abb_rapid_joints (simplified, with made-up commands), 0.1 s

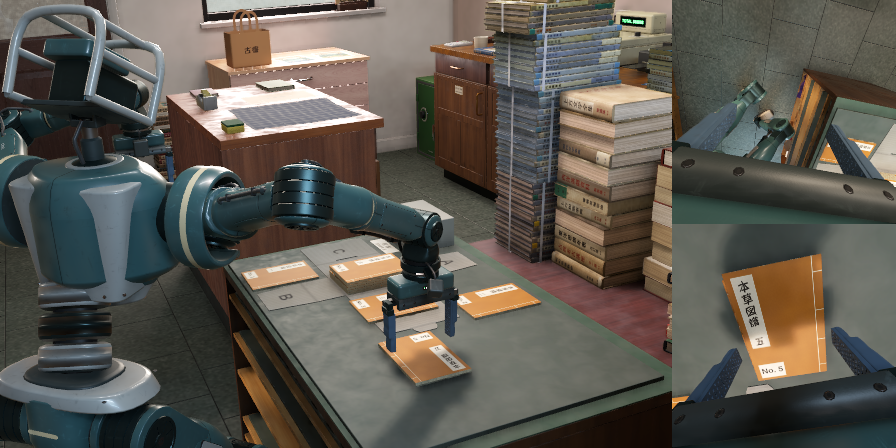R joints 57 132 -84 117 -77 64 117, 142 -566 54, 0 1 -100, -71 70 1, 110. L joints 108 44 -82 115 111 -102 -63, 369 154 225, 0 0 -100, 67 -74 0, 110. Torso joints 250. Base. Camera -1055 -912 726, 87 36 -34, 37 -93 -5
T_ROB_R: MoveAbsJ [56.9,132.1,-83.9,117.1,-77.5,63.8,117.4], v10, fine, tool0;
T_ROB_R: g_MoveTo 110.0;
T_ROB_L: MoveAbsJ [108.3,43.8,-82.5,115.2,111.2,-102.4,-63.3], v10, fine, tool0;
T_ROB_L: g_MoveTo 110.0;
Set_torso [250.3];
Set_base [0.0,0.0,0.0];

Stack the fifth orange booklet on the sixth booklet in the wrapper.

T_ROB_R: MoveAbsJ [56.9,132.6,-85.9,116.0,-77.3,62.3,117.9], v100, fine, tool0;
Set_base [-0.2,0.0,0.0];
